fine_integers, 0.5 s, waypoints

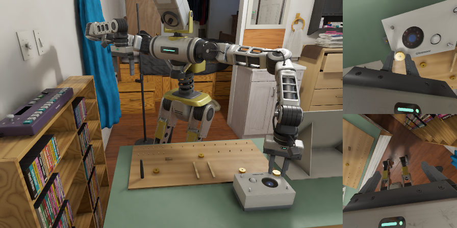R 320 -118 327, 0 0 -100, 0 -100 0, 110. L 305 636 82, 0 0 -100, 30 -95 0, 30. Base. Camera 1013 748 569, -71 -58 -40, -63 78 0
32030,-11833,32678,-31411,3,4,11000,30455,63620,8230,31045,4756,-27,2977,0,0,0

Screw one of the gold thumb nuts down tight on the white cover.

32031,-11832,32678,-31411,2,4,11000,30498,63585,8263,23025,21325,-8,2976,3,4,-2
